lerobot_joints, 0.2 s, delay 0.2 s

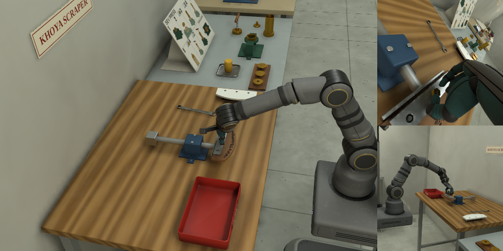R joints -10 20 3 93 -40 69 102, 513 -7 76, 0 1 -100, 28 -96 -1, 10, tips 15 23 90, 14 56 91, 6 36 62. Torso joints 462. Base. Camera 272 1031 1023, 25 -73 -63, -96 -28 -6
{"j1.pos": -10.1, "j2.pos": 20.1, "j3.pos": 2.6, "j4.pos": 93.3, "j5.pos": -40.5, "j6.pos": 69.3, "j7.pos": 102.0, "grip.pos": 13, "thumb_x.pos": 14.6, "thumb_y.pos": 23.2, "thumb_z.pos": 90.1, "index_x.pos": 14.4, "index_y.pos": 55.8, "index_z.pos": 91.2, "middle_x.pos": 5.5, "middle_y.pos": 36.4, "middle_z.pos": 62.0, "t1.pos": 461.9, "forward.pos": 0.0, "left.pos": 0.0, "turn_left.pos": 0.0}

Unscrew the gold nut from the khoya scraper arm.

{"j1.pos": -11.9, "j2.pos": 41.5, "j3.pos": -3.2, "j4.pos": 61.5, "j5.pos": -24.5, "j6.pos": 103.0, "j7.pos": 133.4, "grip.pos": 13, "thumb_x.pos": 14.7, "thumb_y.pos": 23.3, "thumb_z.pos": 90.1, "index_x.pos": 14.4, "index_y.pos": 55.7, "index_z.pos": 91.3, "middle_x.pos": 5.5, "middle_y.pos": 36.5, "middle_z.pos": 62.2, "t1.pos": 461.9, "forward.pos": 0.0, "left.pos": 0.0, "turn_left.pos": 0.0}
